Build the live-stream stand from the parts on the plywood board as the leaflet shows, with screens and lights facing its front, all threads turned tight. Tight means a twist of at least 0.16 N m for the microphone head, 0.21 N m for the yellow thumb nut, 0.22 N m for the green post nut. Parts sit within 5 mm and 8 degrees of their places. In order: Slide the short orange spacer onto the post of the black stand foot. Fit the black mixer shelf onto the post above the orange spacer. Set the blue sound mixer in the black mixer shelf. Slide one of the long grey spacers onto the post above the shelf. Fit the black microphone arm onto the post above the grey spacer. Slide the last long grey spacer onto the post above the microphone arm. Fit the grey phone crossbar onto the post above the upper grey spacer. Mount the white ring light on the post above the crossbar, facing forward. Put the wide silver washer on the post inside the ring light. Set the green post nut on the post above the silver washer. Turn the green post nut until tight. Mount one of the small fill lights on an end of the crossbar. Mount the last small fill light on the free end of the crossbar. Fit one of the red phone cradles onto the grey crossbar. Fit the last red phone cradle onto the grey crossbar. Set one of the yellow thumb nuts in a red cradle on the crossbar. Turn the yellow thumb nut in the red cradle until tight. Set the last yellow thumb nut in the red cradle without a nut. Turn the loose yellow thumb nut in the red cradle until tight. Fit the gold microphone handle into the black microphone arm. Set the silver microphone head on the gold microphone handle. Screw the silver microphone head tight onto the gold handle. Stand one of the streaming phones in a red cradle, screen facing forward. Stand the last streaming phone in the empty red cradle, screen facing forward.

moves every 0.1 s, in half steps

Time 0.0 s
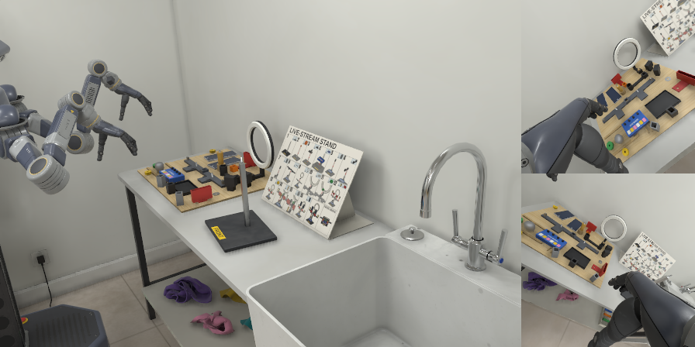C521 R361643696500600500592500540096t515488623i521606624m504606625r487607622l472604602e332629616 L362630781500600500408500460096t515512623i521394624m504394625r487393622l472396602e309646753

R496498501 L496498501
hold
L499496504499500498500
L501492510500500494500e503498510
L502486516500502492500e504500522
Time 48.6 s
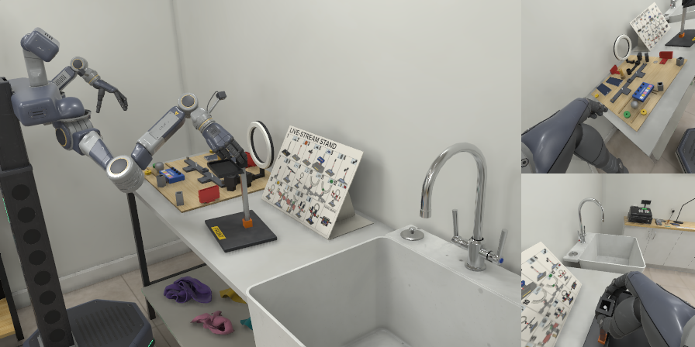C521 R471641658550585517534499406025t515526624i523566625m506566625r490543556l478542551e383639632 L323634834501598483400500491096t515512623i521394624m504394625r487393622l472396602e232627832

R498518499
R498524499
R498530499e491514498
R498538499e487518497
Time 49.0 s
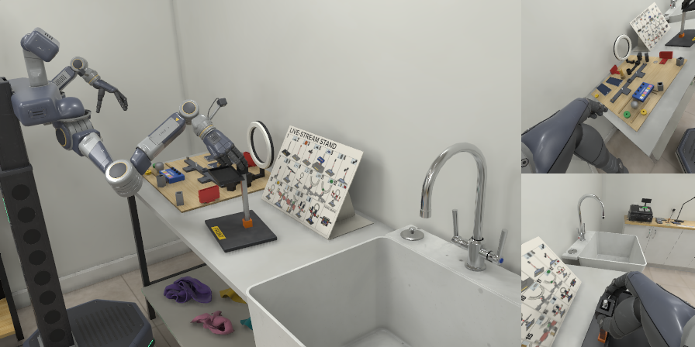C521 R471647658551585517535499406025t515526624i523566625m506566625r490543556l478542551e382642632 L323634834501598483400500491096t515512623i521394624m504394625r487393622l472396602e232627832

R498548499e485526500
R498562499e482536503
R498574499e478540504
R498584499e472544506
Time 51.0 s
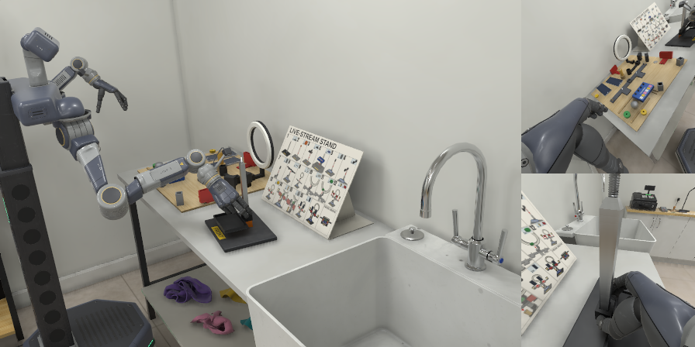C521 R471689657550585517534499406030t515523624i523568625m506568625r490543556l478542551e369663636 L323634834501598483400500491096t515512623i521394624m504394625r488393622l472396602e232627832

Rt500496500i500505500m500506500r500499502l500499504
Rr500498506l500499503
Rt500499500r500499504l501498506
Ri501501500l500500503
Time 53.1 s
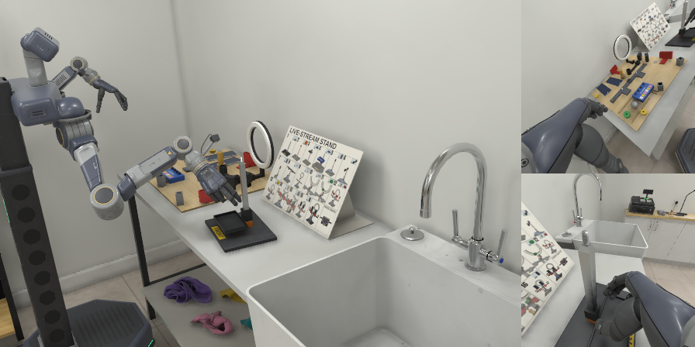C521 R462676658550585519536499407048t515516624i524578625m506579625r490540566l478539560e365661632 L323634833501598483400500491096t515512623i521394624m504394625r488393622l472396602e232627832

R462502564497484505500t500480500i500519500m500519500e502504506
R457502576497482505500e505502505
R454502583498478507500t500495500e509504510
R451502586496474509500e511504511
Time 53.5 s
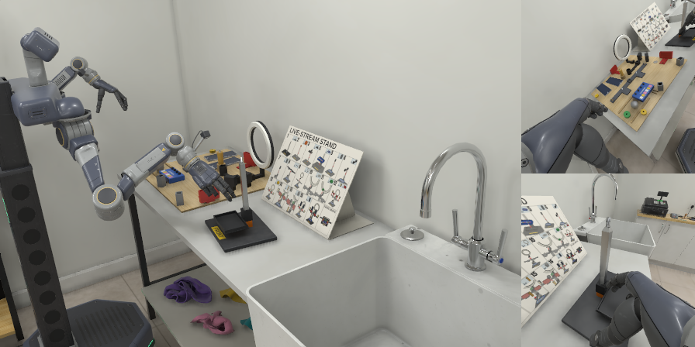C521 R452677675543587523549499413086t515496624i524597625m506597625r490540566l478539560e366662634 L323634834501598483400500491096t515512623i521394624m504394625r487393622l472396602e232627832

R451504586494470510500e516502512
R453504584494468508500e520500513
R453502584494468508500e525496514
R453500584494468508500e528494519
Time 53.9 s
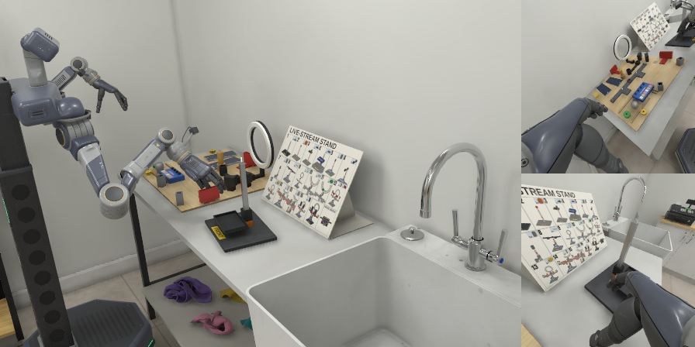C521 R441678694531591528568499427086t515496625i524597625m506597625r490540566l478539560e371662637 L323634834501598483400500491096t515512623i521394624m504394625r487393622l472396602e232627832

R454502583494466508500e531494523
R456504581492466508500e534492524
R455502579491466507500e537490529
R457500578491466507500e538490533
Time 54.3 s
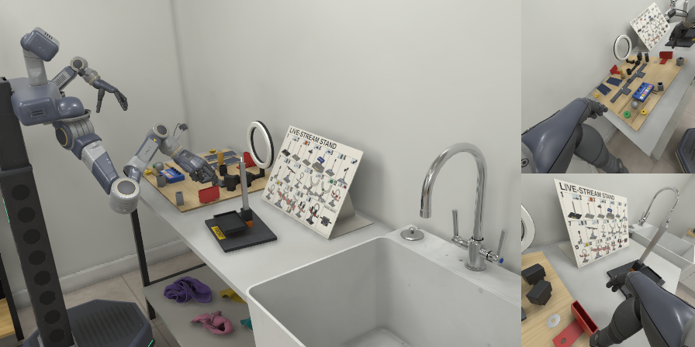C521 R431679712519594528585499447086t515496625i524597625m506597625r490540566l478539560e378661642 L323634834501598483400500491096t515512623i521394624m504394625r487393622l472396602e232627832

R457502576491466507500e539490537
R457502576491468505500e540488541
R457502576491466505500e540488547
R457502576491466505500e539486551
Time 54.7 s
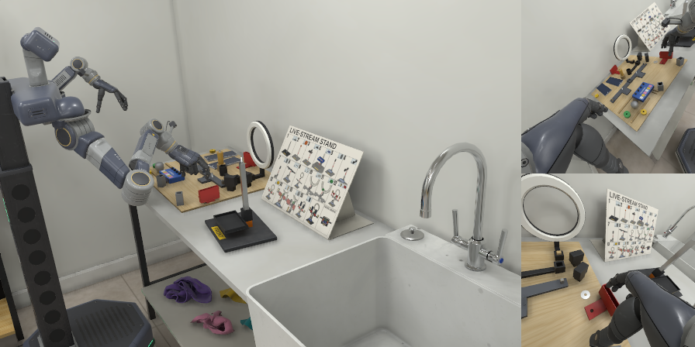C521 R421679730508597524595499470086t515496625i524597625m506597625r490540566l478539560e387658652 L323634834501598483400500491096t515512623i521394624m504394625r488393622l472396602e232627832

R457502578490466503500e538486556
R457502578490466501500e536484563
R455502579490468501500e535484565
R454502581490468501500e530484573
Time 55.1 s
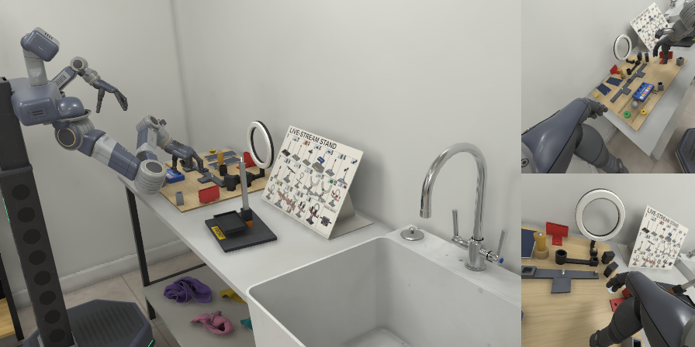C521 R411680747502598517600499495086t515496625i524597625m506597625r490540566l478539560e395654666 L323634834501598483400500491096t515512623i521394624m504394625r487393622l472396602e232627832

R453502584490466501500e525484576
R451502584492466500500e520482580
R451502586492468500500e515480583
R449502587491470498500e507482587
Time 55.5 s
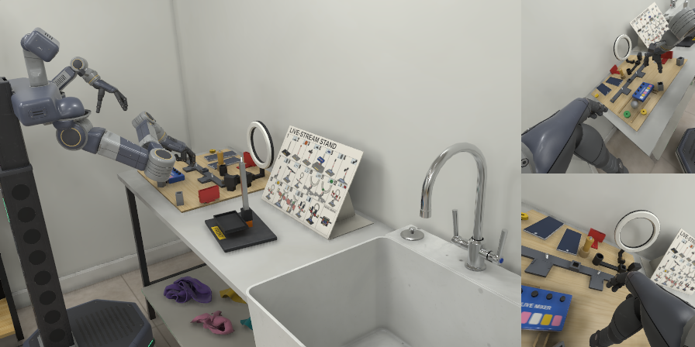C521 R401681766498600509598500521086t515496625i524597625m506597625r490540566l478539560e400650684 L322634834501598483400500491096t515512623i521394624m504394625r487393622l472396602e232627832

R449502587493472498500e501482587
R451506584493474498500e494482585
R452508582493476498500e487484582
R456514574495480497500e483490573
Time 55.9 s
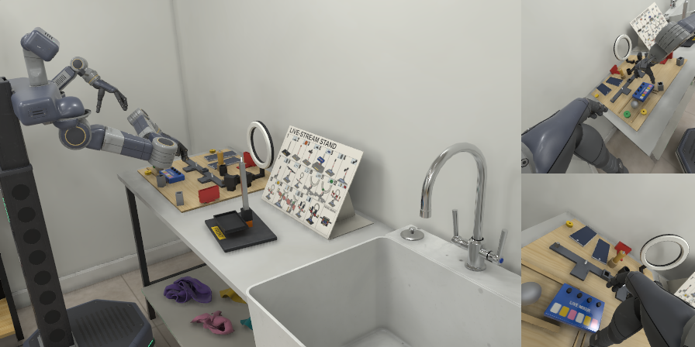C521 R390683785498600502592501540086t515496625i524597625m506597625r490540566l478539560e399646703 L322634834501598483400500491096t515512623i521394624m504394625r487393622l472396602e232627832

R463520562497484497500e482496557
R476524540499488498500
R487524520500492500500
R493516506
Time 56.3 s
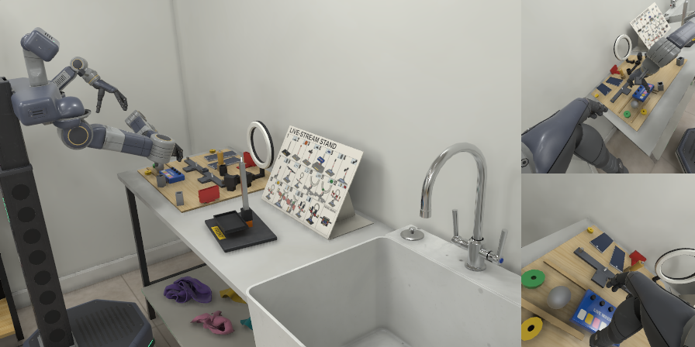C521 R384688796500600499587501549086t515496625i524597625m506597625r490540566l478539560e396646712 L322634834501598483400500491096t515512623i521394624m504394625r488393622l472396602e232627832

hold
hold
hold
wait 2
R501496496
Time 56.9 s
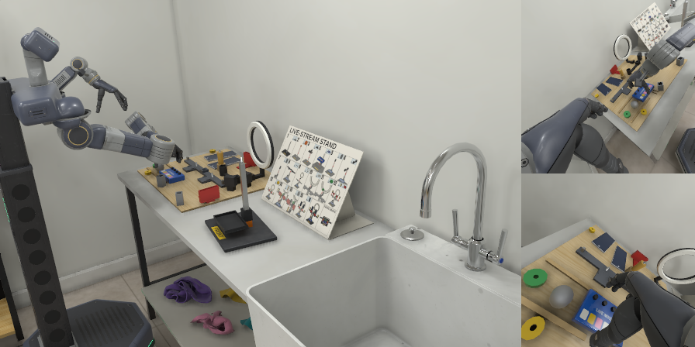C521 R384688796499600500587501549086t515496625i524597625m506597625r490540566l478539560e395647712 L322634834501598483400500491096t515512623i521394624m504394625r488393622l472396602e232627832

hold
R501498496
hold
hold
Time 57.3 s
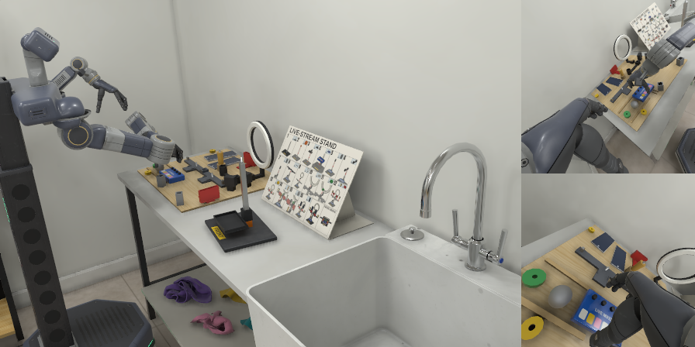C521 R384688795499600500587501549086t515496625i524597625m506597625r490540566l478539560e396647712 L322634834501598483400500491096t515512623i521394624m504394625r487393622l472396602e232627832

R497508503
R494520510
R492524510
R494524508
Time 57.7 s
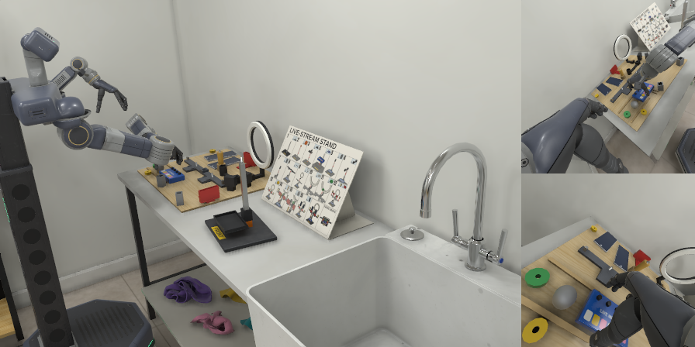C521 R383692797499600500587501549086t515496625i524597625m506597625r490540566l478539560e394648713 L322634834501598483400500491096t515512623i521394624m504394625r487393622l472396602e232627832

R497524505
R498524501501500498500
R499524498e498504501
R499520498
